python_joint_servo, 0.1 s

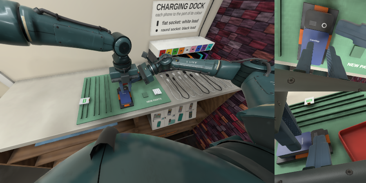R joints 78 53 -89 99 -39 44 -72, 471 -75 70, 3 90 -44, 100 -2 1, 0. L joints 116 2 -115 88 120 -69 74, 423 -49 69, -1 0 -100, 0 -100 0, 26. Torso joints 248. Base. Head -15 47. Camera 106 -21 394, 65 -18 -74, -26 -97 0
right.servo_j([1.365, 0.927, -1.550, 1.735, -0.687, 0.768, -1.258])
right.gripper.move(0.000)
left.servo_j([2.033, 0.033, -2.013, 1.529, 2.100, -1.211, 1.288])
left.gripper.move(0.026)
torso.move(0.248)
base.move(0.000, 0.000, 0.000)
head.move(-0.263, 0.828)

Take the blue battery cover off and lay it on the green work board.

left.servo_j([2.030, 0.033, -2.020, 1.531, 2.093, -1.200, 1.290])
